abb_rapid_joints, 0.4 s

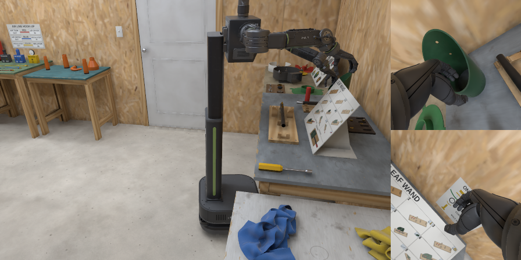R joints 70 101 -69 120 73 -43 28, 461 -438 1251, 21 0 -98, 98 1 21, 45, tips 12 11 105, 18 67 105, 3 68 105, -11 68 102, -23 70 92. L joints 68 22 -90 58 45 -48 58, 680 146 1006, 0 0 -100, -100 -7 0, 45, tips 13 -9 104, 18 -66 105, 3 -67 105, -10 -67 102, -23 -69 92. Torso joints 927. Base. Camera -188 -1734 1595, -2 90 -43, 100 1 -3
T_ROB_R: MoveAbsJ [69.6,101.5,-69.0,119.7,73.0,-43.1,27.9], vmax, fine, tool0;
T_ROB_R: g_MoveTo 44.6;
T_ROB_R: Set_thumb [12.4,10.6,104.7];
T_ROB_R: Set_index [17.7,67.5,105.5];
T_ROB_R: Set_middle [3.0,68.2,105.3];
T_ROB_R: Set_ring [-10.6,68.5,102.3];
T_ROB_R: Set_little [-23.4,69.7,91.7];
T_ROB_L: MoveAbsJ [68.2,22.2,-89.8,57.7,44.6,-47.8,58.5], vmax, fine, tool0;
T_ROB_L: g_MoveTo 45.1;
T_ROB_L: Set_thumb [13.0,-8.9,104.4];
T_ROB_L: Set_index [17.6,-66.3,105.2];
T_ROB_L: Set_middle [3.4,-67.0,105.2];
T_ROB_L: Set_ring [-10.4,-66.9,102.2];
T_ROB_L: Set_little [-23.0,-68.6,92.0];
Set_torso [927.2];
Set_base [0.0,0.0,0.0];

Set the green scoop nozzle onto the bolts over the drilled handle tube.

T_ROB_R: g_MoveTo 44.5;
T_ROB_R: Set_thumb [12.4,10.7,104.7];
T_ROB_R: Set_middle [3.0,68.0,105.3];
T_ROB_R: Set_ring [-10.6,68.3,102.3];
T_ROB_L: MoveAbsJ [67.2,21.4,-89.8,56.2,43.7,-46.7,58.7], vmax, fine, tool0;
T_ROB_L: g_MoveTo 43.7;
T_ROB_L: Set_thumb [12.5,-10.4,104.7];
T_ROB_L: Set_index [17.6,-65.0,105.2];
T_ROB_L: Set_middle [3.4,-66.1,105.1];
T_ROB_L: Set_ring [-10.5,-66.1,102.1];
T_ROB_L: Set_little [-23.0,-68.8,92.0];
